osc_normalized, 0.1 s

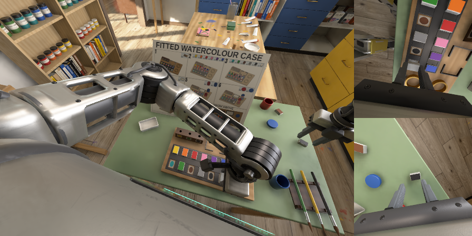R 481 -375 51, -1 0 -100, -31 -95 0, 42. L 233 -94 51, 0 0 -100, 100 6 0, 29. Base. Head 20 56. Camera 107 24 510, 53 19 -83, 34 -94 0

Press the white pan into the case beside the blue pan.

[0.012, -0.019, -0.024, 0.000, 0.000, 0.000, 0.24, 0.000, -0.001, -0.007, 0.000, 0.000, 0.000, 1.00, 0.000, 0.000, 0.000, 0.000, 0.000]
